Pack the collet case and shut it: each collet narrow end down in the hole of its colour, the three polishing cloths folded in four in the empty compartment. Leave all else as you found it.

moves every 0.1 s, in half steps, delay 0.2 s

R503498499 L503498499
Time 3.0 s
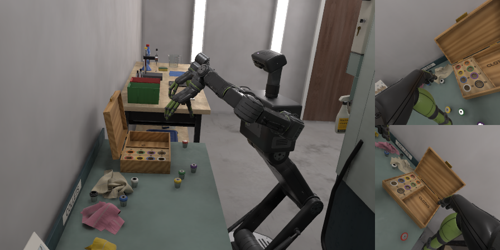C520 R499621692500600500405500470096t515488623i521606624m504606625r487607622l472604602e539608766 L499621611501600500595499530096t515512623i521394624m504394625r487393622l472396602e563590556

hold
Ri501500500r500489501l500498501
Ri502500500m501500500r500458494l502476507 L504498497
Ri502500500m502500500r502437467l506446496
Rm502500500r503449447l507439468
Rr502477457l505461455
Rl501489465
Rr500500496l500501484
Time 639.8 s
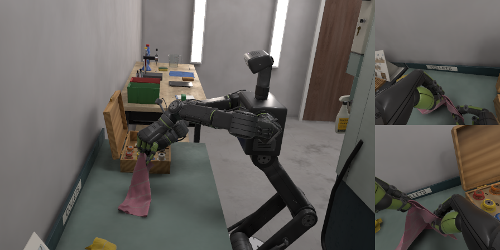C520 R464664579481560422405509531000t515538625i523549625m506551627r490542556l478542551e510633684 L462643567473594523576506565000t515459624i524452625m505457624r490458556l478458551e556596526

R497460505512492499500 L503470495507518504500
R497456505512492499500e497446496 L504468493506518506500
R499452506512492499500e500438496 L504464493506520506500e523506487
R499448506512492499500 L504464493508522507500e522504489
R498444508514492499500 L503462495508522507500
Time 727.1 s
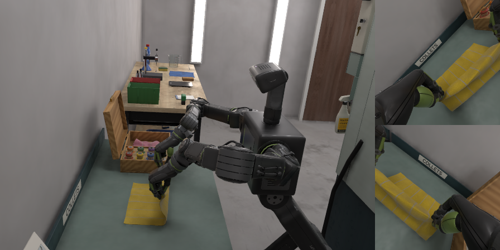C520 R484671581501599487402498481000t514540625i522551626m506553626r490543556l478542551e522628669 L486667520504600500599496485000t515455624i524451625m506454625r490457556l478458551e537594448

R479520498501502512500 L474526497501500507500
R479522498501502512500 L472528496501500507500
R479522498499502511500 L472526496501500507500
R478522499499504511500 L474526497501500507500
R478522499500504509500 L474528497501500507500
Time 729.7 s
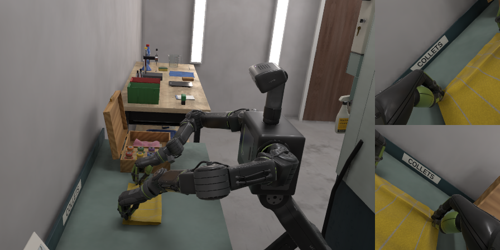C520 R458690579473595486405471488000t514540625i522551626m506552626r490543556l478542551e520641663 L457690518487599502598513485000t515455624i524451625m506454625r490457556l478458551e525612454

hold
Rt505533484i497485493m499485491r500500501l500500501 Lt503473486i495515493m499512492r500500501
Rt503516492i500496497m500496495r500499502 Lt501489494i499503498m500499498r500500503l500500502
Rt502495498i501511500m501510499r500498505l501499504 Lt500511500i500487501m501486500r500502505l501503505
Rt501486500i500515501m501515500r500498508l501496506 Lt500518501i501482501m501482501r500502506l501502507
Rt501483500i500516500m500515501l501497507 Lt499523502i500486501m500481501
Rt500488501m500509501 Li499490500m500486501l500500504
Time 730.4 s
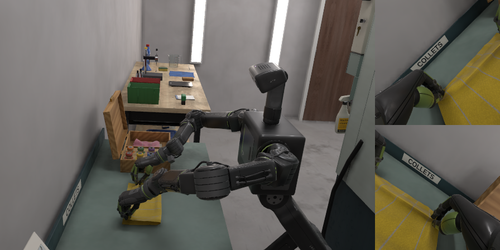C520 R458690579473595486405471488002t515539623i524556625m506557624r490541559l478541553e520641663 L457690518487599502598514485000t517457623i524445626m506447624r490458560l478460554e525612454

Rt500496500i500504499m500502500r500500502 Lt499506500i499496499m500494500r500500502
Ri500501500r500500502 Lt499500500m500499500r500500502
Lt500498500r500500502
hold
Lr500501501
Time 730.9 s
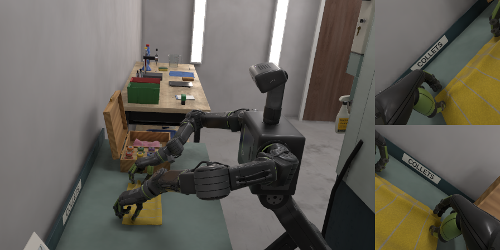C520 R458690579473595486405471488029t515525624i524569625m506568625r490540566l479539559e520641663 L457690518487599502598514485028t515475624i524432625m506432625r490459565l478461560e525612454

R500496500 L500496500
R498494499 L497496501
R496492498 L496496500
R496492500 L496494500
R496492500
R497492501 L497494501e497492505
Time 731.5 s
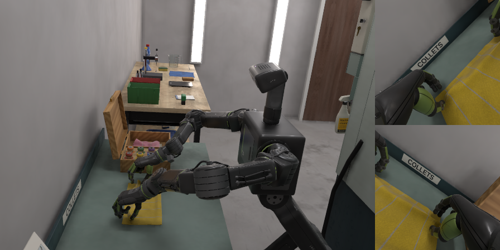C520 R457689579473595486405471488029t515525624i524569625m506568625r490540566l479539559e519641662 L456689518487599502598513485028t515474624i524432625m506432625r490460566l478461560e524611455

R498492499 L497494501e497492505
L498494499e498496504
hold
R502498501
hold
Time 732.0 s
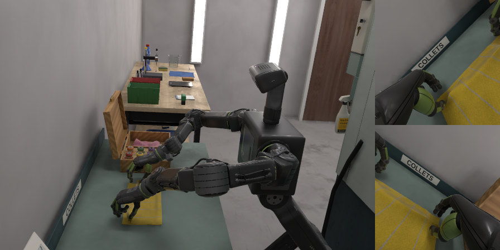C520 R456688579473595486405471488029t515525624i524569625m506568625r490540566l479539559e519640662 L455689518487599502598514485028t515474624i524432625m506432625r490460566l478461560e524610455

hold
R502494501 L496498500
R504490500 L488498501
R504486500e497488501 L485498499
R504484500 L483496498
R504480500 L485492499
R504478500 L487486500
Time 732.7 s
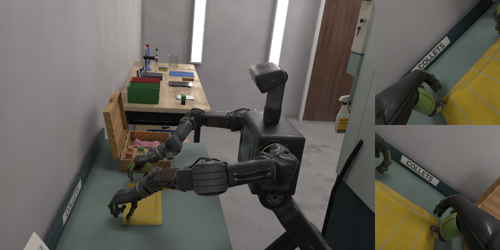C520 R457686579473595486405471488029t515525624i524569625m506568625r490540566l479539559e519638663 L452688518487599502598513485028t515474624i524432625m506432625r490460566l478461560e523610457

R504474500 L489478499
R504474500 L494474499
R504476500 L496468500
R504478500 L498468499
R504484500 L500478500
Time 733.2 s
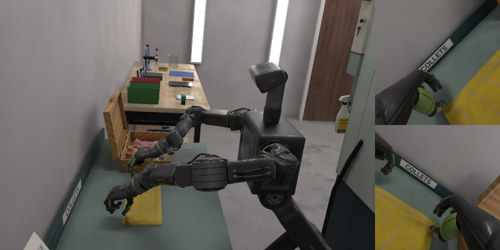C520 R457680579473595486405471488029t515525624i524569625m506568625r490540566l479539559e519636663 L448683518487599502598514485028t515474624i524432625m506432625r490460566l478461560e523607458

hold
hold
hold
R501488498499500497500 L507488495500494500500t500503500i500497500m500497500
R500476496499502493500 L513474489501488498500
R499460490499502490500 L516462484500484496500t500503500
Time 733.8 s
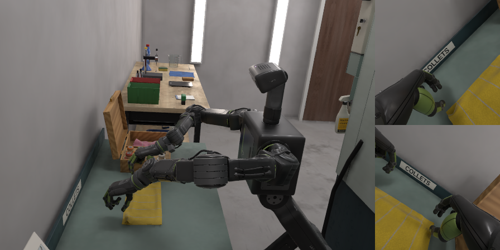C520 R457678579473595486405471488029t515525624i524569625m506568625r490540566l479539559e518634663 L448681518487599502598513485028t515474624i524432625m506432625r490460566l478461560e524605457

R499452486498502487500 L520454479501478494500
R498452483499502486500 L527454476501474494500e516466495
R495452479497502485500 L531460471501472494500
R495458477497504485500 L539468471502472496500
R494464474496506486500 L544476469502472496500
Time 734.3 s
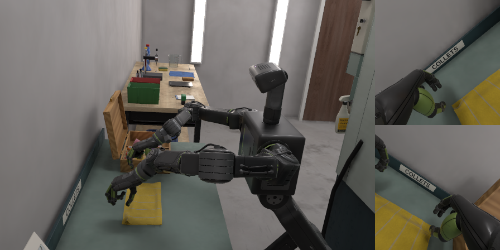C520 R457667576484597484402482490029t515525624i524569625m506568625r490540566l479539559e514627659 L453670512491600501599509505034t515478624i524429625m506429625r490460566l478461560e528597455

R493470471496506486500 L547482468503470495500
R493472471496506486500 L547484468505470496500
R492472473495504488500 L543486471504474497500
R494478478496504491500 L537488477502478496500
R495482484498504495500 L527492483502484496500
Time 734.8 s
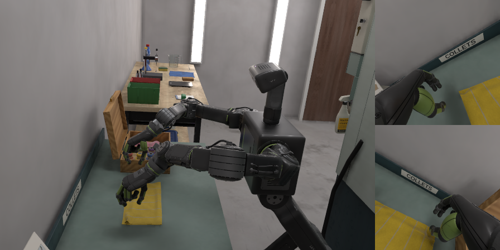C520 R455660569495598481400494495029t515525624i524569625m506568625r490540566l479539559e509623652 L464665504494600501595506530034t515478624i524429625m506429625r490460566l478461560e534595450

R499488490498502495500 L517494489501490498500
R500494496 L509496496
L506498501498498499500
L504498502
L502498501500500500500
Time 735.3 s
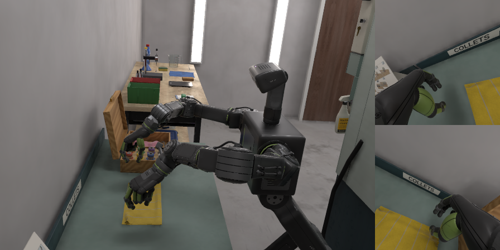C520 R453656565501598479400501498029t515525624i524569625m506568625r490540566l479539559e507621647 L470663500495600502591504542034t515478624i524429625m506429625r490460566l478461560e537594448

hold
L502498501
B500498500
B499491500
B497480500
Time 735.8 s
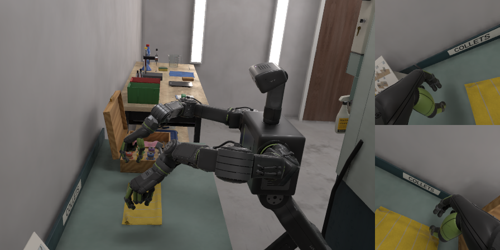C520 R453656565501598479400500498029t515525624i524569625m506568625r490540566l479539559e507621647 L470663500495600502590503542034t515478624i524429625m506429625r490460566l478461560e537594448

B495470500
B494461500
B494454501
B493447501
B492442501
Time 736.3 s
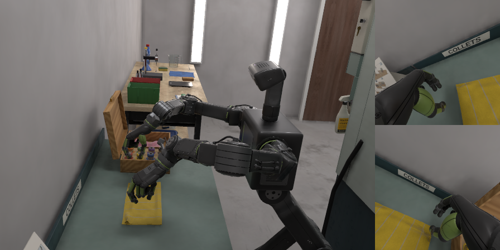C520 R455656580501598479400500498029t515525624i524569625m506568625r490540566l479539559e509621665 L472663515495600502591503542034t515478624i524429625m506429625r490460566l478461560e538594466

B491438500
B491437500
R503496504 B491437500
B491439501
B491442501
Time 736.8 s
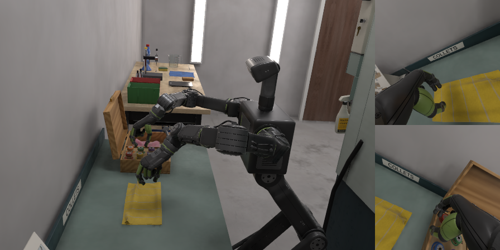C520 R457656613501598479400500497029t515525624i524569625m506568625r490540566l479539559e511621698 L474663548495600502590503543034t515478624i524429625m506429625r490460566l478461560e541594499

B492447501
B494452500
B495460500
B495469500
B497479501
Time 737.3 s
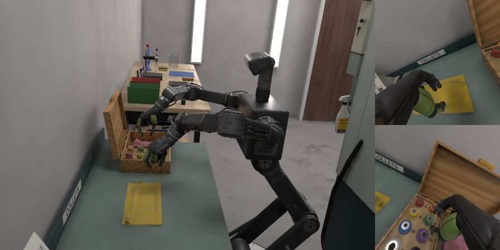C520 R460656643501598479400500497029t515525624i524569625m506568625r490540566l479539559e513621726 L477663578495600502590504543034t515478624i524429625m506429625r490460566l478461560e544594527

B498489500
hold
hold
hold
hold
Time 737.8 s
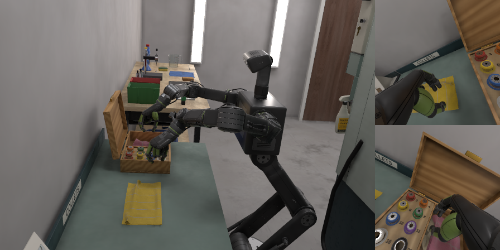C520 R460656650501598479400500497029t515525624i524569625m506568625r490540566l479539559e513621732 L478663585495600502590503543034t515478624i524429625m506429625r490460566l478461560e545594533

hold
hold
hold
hold
hold
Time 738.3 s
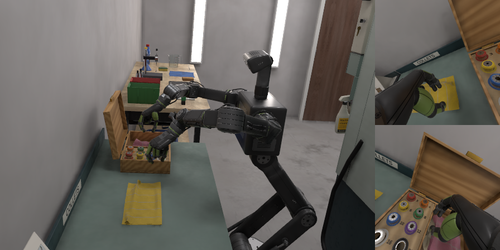C520 R460656650501598479400500497029t515525624i524569625m506568625r490540566l479539559e513621732 L478663585495600502590503543034t515478624i524429625m506429625r490460566l478461560e544594533

L504512500
L504526500
L506536501500498500500
L507542499
L507550499500498500500
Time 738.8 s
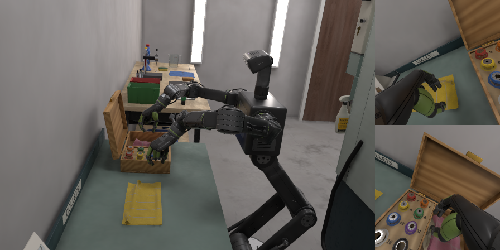C520 R460656650501598479400500497029t515525624i524569625m506568625r490540566l479539559e513621732 L478667585495600502590503543034t515478624i524429625m506429625r490460566l478461560e543596533

L507554499
L507556499500498500500
L507554499
L504546500500498500500
L503540499e488538501
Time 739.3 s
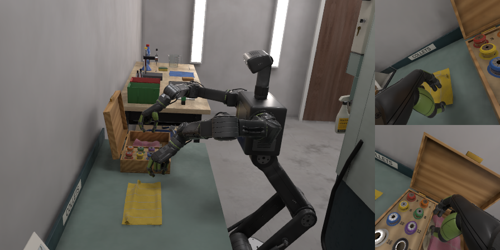C520 R460656650501598479400500497029t515525624i524569625m506568625r490540566l479539559e513621732 L480682584496600502589503545034t515478624i524429625m506429625r490460566l478461560e539604534

L502530501e492534498
L503524499
L502516501
L502508501
hold
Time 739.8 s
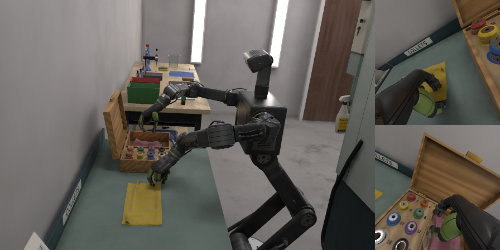C520 R460656650501598479400500497029t515525624i524569625m506568625r490540566l479539559e513620732 L480692584496600502589503545034t515478624i524429625m506429625r490460566l478461560e537610534

L502504501t501500500
hold
hold
L501504498t501495500i500504500m500505500
L497502496
L496502495i500505500m500505500
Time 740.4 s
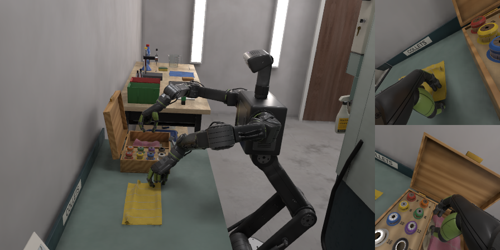C520 R460656650501598479400500497029t515525624i524569625m506568625r490540566l479539559e513621732 L480692584496600502589503545033t514478624i524430625m506430625r490460566l478461560e537611534

L495502497t501495500i500505500m500505500
L495502497i500504500m500505500
L496502495t500495500i500504500m500505500
L496502495t500495500i500504500m500505500
L496502495t500494500i500504500m500505500
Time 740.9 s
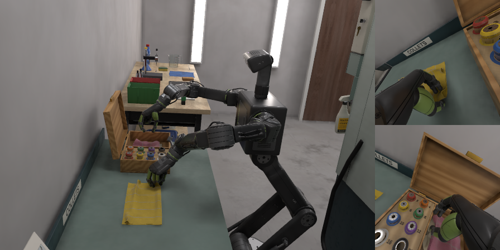C520 R460656650501598479400500497029t515525624i524569625m506568625r490540566l479539559e513621732 L478692584496600502589503545020t515473625i524437625m506438625r490460566l478461560e537611534

L497502496t500494500i500504500m500505500
L497502496t500494499i500504500m500505500
Lt500494499i500504500m500505500
L501502498t500494500i500504500m500505500
Li500504500m500505500
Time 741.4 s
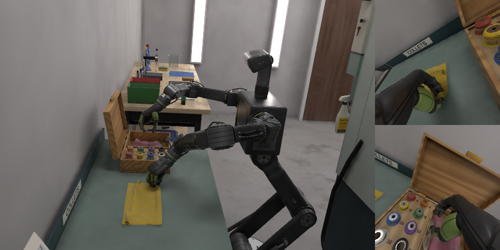C520 R460656650501598479400500497029t515525624i524569625m506568625r490540566l479539559e513621732 L476692583496600502589503545007t515466624i524444625m506446625r490460566l478461560e537611534

Lt499494500i500505500m500505500
L503498499t499492499i500505500m500506500
L503492499t499490499i500505499m500501499
L502482501t500490497i499503499m500504498
L502476501t501478491i497509496m499510494r500500498l501500498
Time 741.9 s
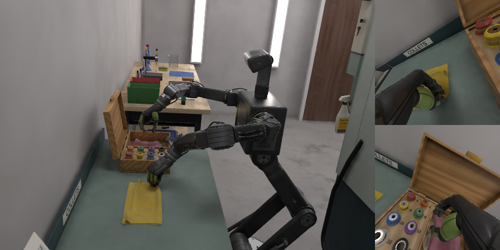C520 R460656650501598479400500497029t515525624i524569625m506568625r490540566l479539559e513621732 L476691582496600502589503545000t516463626i524450626m506450626r490460566l478461560e538610534

L502482501t503468485i495514494m498516491r500500497
Lt504464482i495516493m497518490l501500497
Lr500500497
Li496516492r500500497l501500497
hold
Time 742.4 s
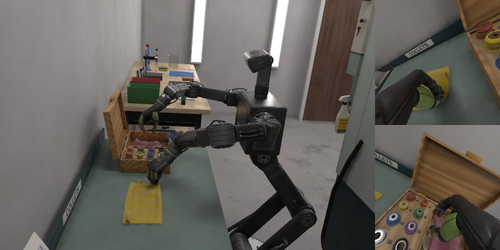C520 R460656650501598479400500497029t515525624i524569625m506568625r490540566l479539559e513620732 L476689582496600502589503545000t515462625i522450625m507451626r490460562l479461556e538609533

Lr500500497l500500498
L499498502l500500498
L494498503r500499497l500500498
L491500504l500499498
L490500506
L494498503r500499499l500499499
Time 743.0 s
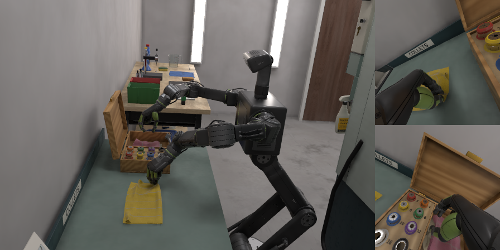C520 R460656650501598479400500497029t515525624i524569625m506568625r490540566l479539559e513620732 L475689583496600502589503545000t515461625i523450625m507451626r490460558l479461553e537609534

L499498502l500499499
L502498501r500499499
Lr500499499l500499499
hold
Lt504471486i498511494m498512492r500499501l500500501
Lt502491495i500497499m500497497r500501504l501502503
Lt500511499i500485501m499485500r500502508l501503505
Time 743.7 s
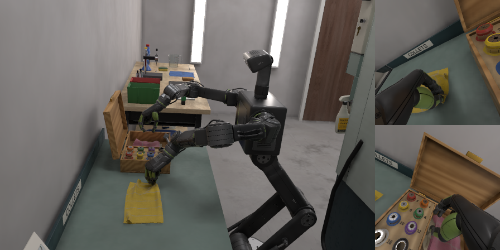C520 R460656650501598479400500497029t515525624i524569625m506568625r490540566l479539559e513620732 L473689583496600502589503545000t515461625i523450625m507450626r490458556l478458551e537609535

Lt499516500i500483501m500481500r499501506l500501504
Lt499519501i500483500m499481501r500500503l500500503
Lt500510500i500491499m500491500r500500502l500500502
Lt500503500m500498500r500500502
Lm500501500l501500502
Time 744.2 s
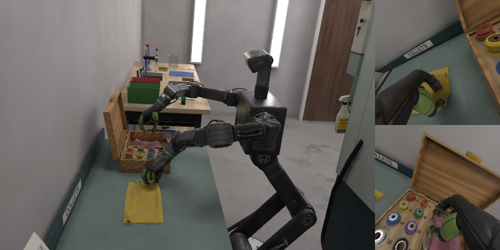C520 R460656650501598479400500497029t515525624i524569625m506568625r490540566l479539559e513620732 L473689583496600502589503545033t515477624i524430625m506428625r490459564l478461557e537609535

L502496501i500501500r500500502
L502494501t500499500l500500502
L504492502l500500501
L505492503
L505492503
L505490503
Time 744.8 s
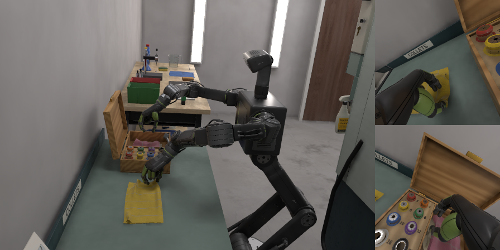C520 R460656650501598479400500497029t515525624i524569625m506568625r490540566l479539559e513620732 L474688583496600502589503545032t515477624i524430625m506429625r490459566l478461559e537609535

L505492503
L507492504
hold
hold
hold
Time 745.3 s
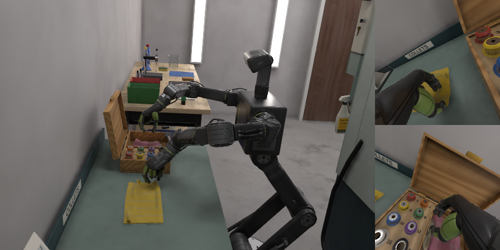C520 R460656650501598479400500497029t515525624i524569625m506568625r490540566l479539559e513620732 L475687584496600502589503545032t515477624i524430625m506429625r490459566l479461559e537608534

L509498500499506502500
L517500498498510504500
L522502498497512505500
L522504498497514505500
L516510500498510504500
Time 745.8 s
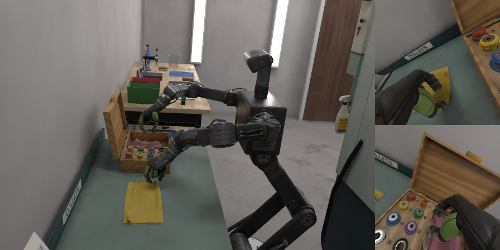C520 R460656650501598479400500497029t515525624i524569625m506568625r490540566l479539559e513620732 L477687584494600501591505541032t515477624i524430625m506429625r490459566l479461559e539608533

L509516500
L504518502
L504516502
L504510502
L502508501
